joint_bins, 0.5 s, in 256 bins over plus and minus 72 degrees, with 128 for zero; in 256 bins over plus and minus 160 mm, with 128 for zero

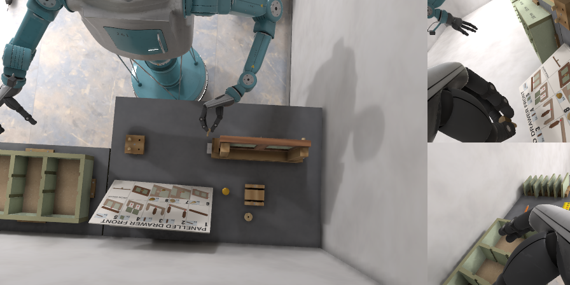R joints 38 39 -3 141 16 -115 113, 486 -339 1165, 78 29 -55, 27 -96 -13, 96, tips 15 -12 123, 21 106 124, 4 106 125. L joints -24 48 10 121 -40 26 16, 433 277 993, 97 -14 -20, 8 96 -28, 5, tips 15 -36 124, 24 -54 125, 6 -58 125. Torso joints 331. Base. Camera 637 298 2244, -12 0 -99, -5 100 0

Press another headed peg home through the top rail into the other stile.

128 128 128 128 128 128 128 255 128 128 128 128 128 128 128 128 128 121 117 151 127 130 141 114 0 128 128 128 128 128 128 128 128 128 128 128 128 128
